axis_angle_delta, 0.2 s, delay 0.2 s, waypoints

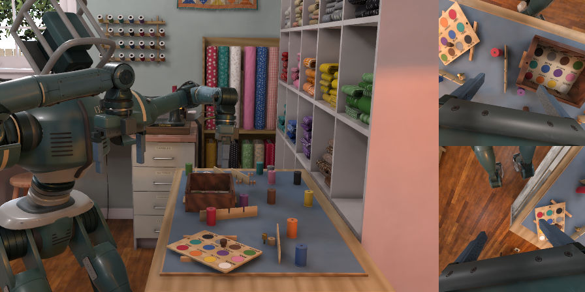R 351 -39 267, 0 0 -100, 0 100 0, 110. L 312 386 180, 8 -15 -99, -72 67 -16, 110. Base. Camera 1251 -718 560, -64 74 -22, 75 66 1

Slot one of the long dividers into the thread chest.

right position: 0.0 0.0 0.1
left position: 1.4 -0.8 -2.0; rotation: -0.43 0.37 0.82 3.6
base: 0.0 0.0 0.0
